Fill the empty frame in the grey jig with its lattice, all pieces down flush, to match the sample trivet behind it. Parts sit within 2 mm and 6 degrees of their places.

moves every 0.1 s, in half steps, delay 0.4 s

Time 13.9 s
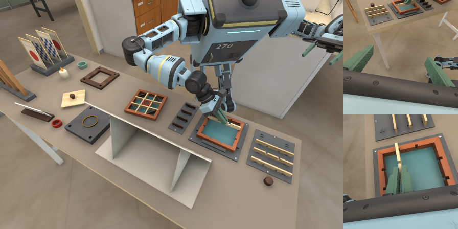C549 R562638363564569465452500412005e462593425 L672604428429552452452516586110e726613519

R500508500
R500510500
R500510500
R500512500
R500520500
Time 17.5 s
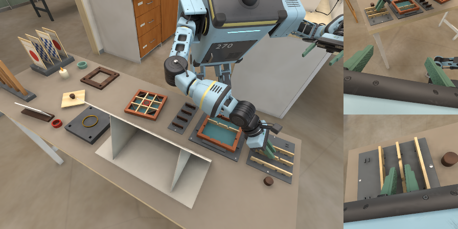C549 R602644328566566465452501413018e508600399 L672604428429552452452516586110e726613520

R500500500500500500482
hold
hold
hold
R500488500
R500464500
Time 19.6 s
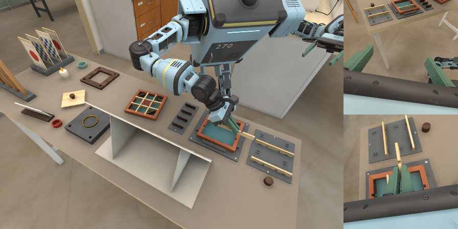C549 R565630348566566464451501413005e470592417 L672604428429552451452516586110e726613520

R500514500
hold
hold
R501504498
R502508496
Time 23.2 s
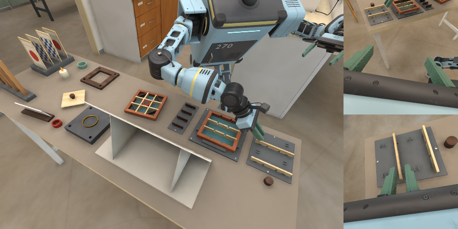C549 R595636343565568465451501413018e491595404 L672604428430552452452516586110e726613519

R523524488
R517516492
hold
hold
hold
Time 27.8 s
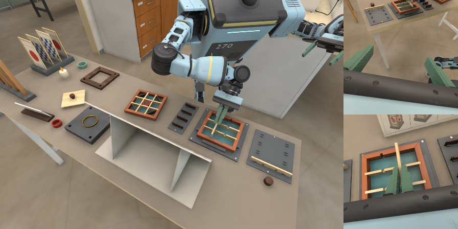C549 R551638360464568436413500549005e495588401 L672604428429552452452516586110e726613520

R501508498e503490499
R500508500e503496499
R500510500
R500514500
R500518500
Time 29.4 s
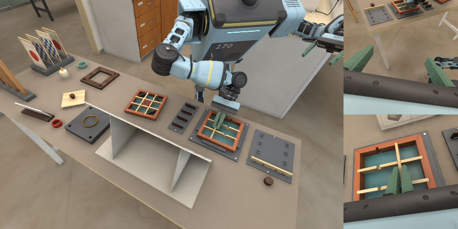C549 R551645360465568436412501548005e496588401 L672604428429552451452516586110e726613519

R508446492500492500500
R518452479500480500500
R524470469500470500500
R527488466500466500500e484482506
R530498465498464499500e489488506
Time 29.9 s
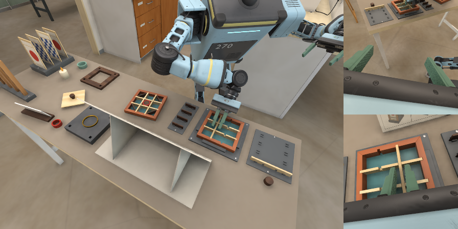C549 R551641360466568435412501548018e495587401 L672604428429552452452516586110e726613519

R529502467498464499500
R529502467500462500500
R529504467500462500500
R529502467498464499500
R530502469498464499500
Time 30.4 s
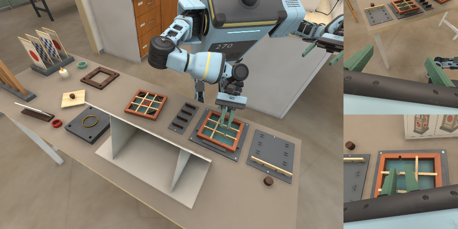C549 R558634352484568428403501523018e492581402 L672604428429552451452516586110e726613520

R530502469501462498500e491494505
R530504469501462498500
R530502469500464500500
R530504471500464500500
R530500471501462498500
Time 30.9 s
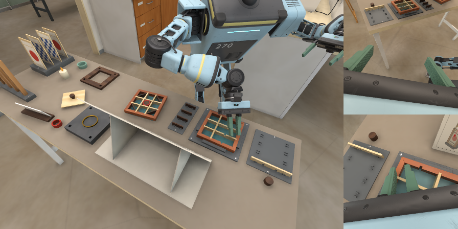C549 R566635343509567426401501488018e489582404 L672604428429552452452516586110e726613520

R530502471501462498500
R530500471498464499500e519484491
R529502473498464499500
R526502474500464500500
R524502475500466500500
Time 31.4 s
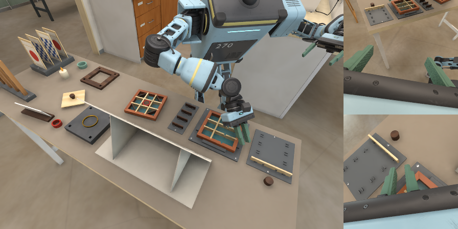C549 R575635335535567435411502455018e488581404 L672604428429552452452516586110e726612520

R525500478500470500500
R525502478500470500500
R529508478498470499500
R534520475498474499500
R541530476500480500500
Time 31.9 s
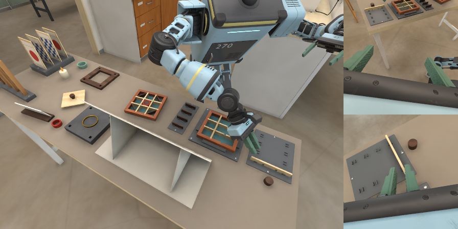C549 R583636328555567449431502428018e494577402 L672604428429552451452516586110e726613520

R539534480500490500500
R533532484
R525526487
R518520488
R509512493
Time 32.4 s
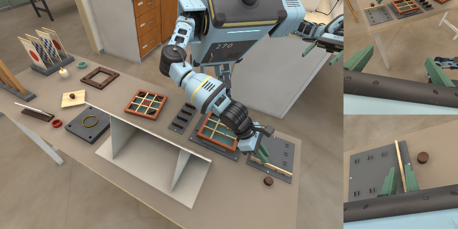C549 R591639321566566464450502413018e505589398 L671604428430552452452516586110e726613520

hold
hold
R498500499500500500482
hold
hold
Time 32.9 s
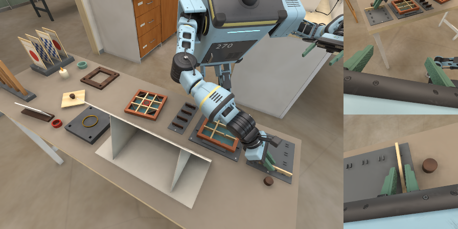C549 R598646317566566464451502413018e515595397 L672604428429552452452516586110e726613520

hold
hold
R500482500
R500456500
R495436502500506500500
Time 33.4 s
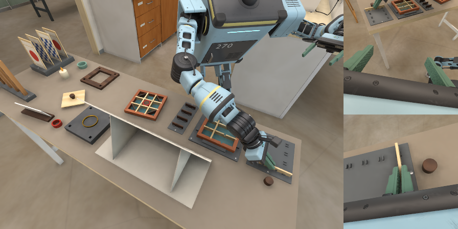C549 R597646317566566464451502413005e515595397 L672604428429552452452516586110e726613520

R489432511500516500500
R482448516499524502500e465424505
R478474521499528502500e473420508
R477494523500530500500e481432509
R477500523501530498500e485450509
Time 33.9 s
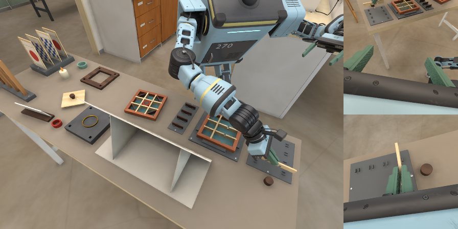C549 R597636318565566462448501415005e512590397 L672604428429552452452516586110e726613520

R476500520503530499500e485468509
R475500522503532499500e482486507
R474500526500534500500e477496508
R472498525498536499500e482498506
R473500528500538500500
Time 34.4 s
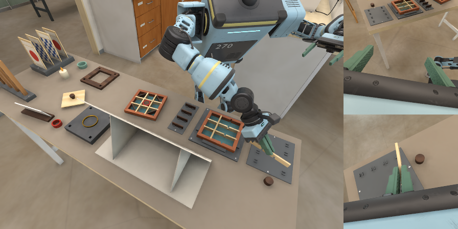C549 R591631323554566447429501429005e505571399 L672604428429552452452516586110e726613519

R473498528500538500500
R471498527500536500500
R470500529500536500500
R470502529500536500500
R472502530500536500500
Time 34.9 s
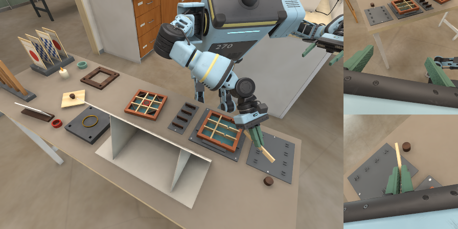C549 R583631331532566432409501458005e500569401 L672604428429552452452516586110e726613519

R472500531500536500500e512496497
R472500531500536500500e517492496
R472500531500536500500e519494495
R471502533502536501500e519496495
R471500533502536501500
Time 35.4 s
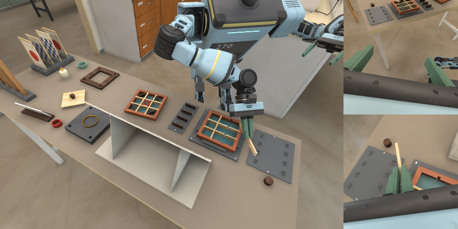C549 R575631339508566425400502491005e500570400 L672604428429552452452516586110e726613519

R471500533500536500500
R473500532500536500500e521492496
R474510530500534500500e524496495
R478518526500528500500e518508494
R487530516502518501500e511518494
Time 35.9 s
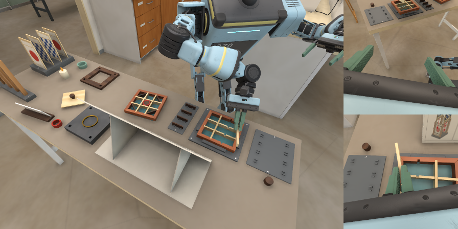C549 R567631348482567428403502525005e504569399 L672604428429552452452516586110e726613520

R495536507e511518494
R499526502
hold
hold
hold
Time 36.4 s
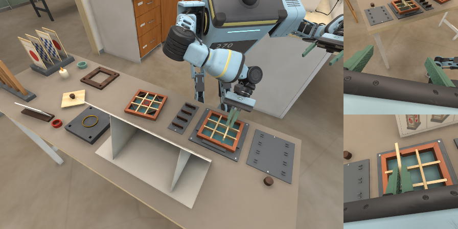C549 R561636354465567434412502548005e509570398 L672604428429552452452516586110e726613520

R500506500
R500512500
R500512500
R500508500
R500508500
R502510501
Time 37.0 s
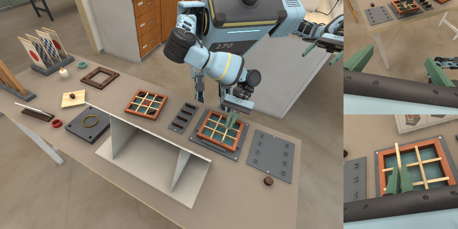C549 R561639355465567434412502548005e509572398 L672604428429552452452516586110e726613520

R500514500
R500520500
R499520497
R500518500
hold
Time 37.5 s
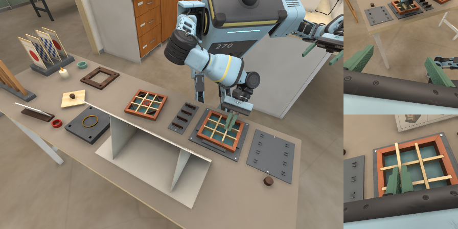C549 R562641355465567434412502548005e510574397 L672604428429552451452516586110e726613520

hold
R500504500500500500513
hold
hold
hold
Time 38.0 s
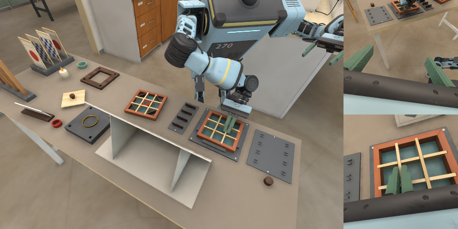C549 R561645355465567434412502548005e511576397 L672604428429552451452516586110e726613520

R500496500
R500474500
R495450502
R471440516500504500500e469460513 Le500502500
R447442532501508498500
R427456543501512498500
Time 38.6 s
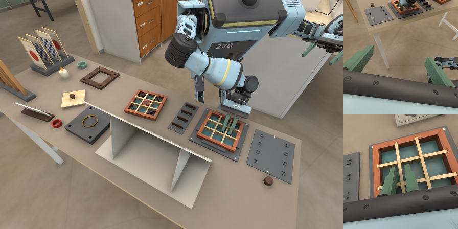C549 R562645355465567434412502548018e511576397 L672604428429552452452516586110e726613520

R414470548502514501500
R408478548502516501500e427486534
R406480543500516500500e422488541
R402484537502514501500e419496548
R399488529503514499500e418500556
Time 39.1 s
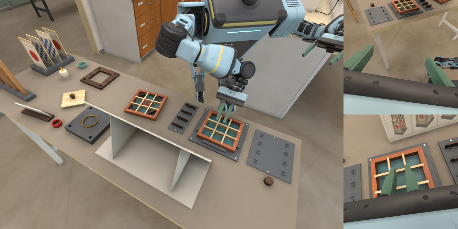C549 R554632359463567436414503551018e499568401 L672604428429552452452516586110e726613519

R395492516502516501500
R396494504500516500500
R395498501500514500500
R394498505502514501500
R395498512502514501500e437526577
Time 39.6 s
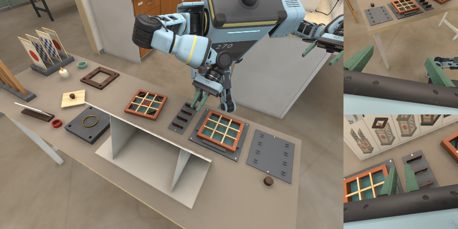C549 R525626371455568443423502563018e477566414 L672604428429552452452516586110e726613519

R397498517500514500500e442534582
R397498522500514500500e446542588
R397498524502514501500
R398498520502514501500
R397498513500514500500
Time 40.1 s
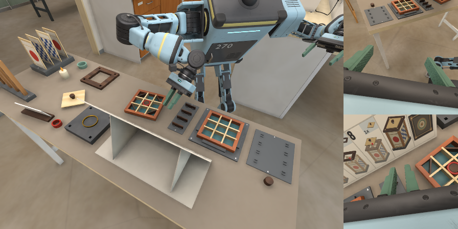C549 R496625373447569450432502574018e457572433 L672604428429552451452516586110e726613519

R396498510501514498500
R395498512500514500500
R397498513500514500500
R398498511500514500500
R397500507500512500500
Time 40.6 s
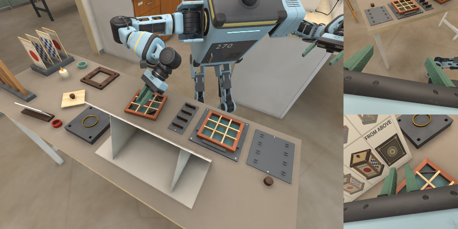C549 R467624378442569458442501582018e445583456 L672604428429552451452516586110e726613519

R397502502502512501500
R397504498502514501500
R397508491500514500500
R400512486500512500500
R402514480500510500500
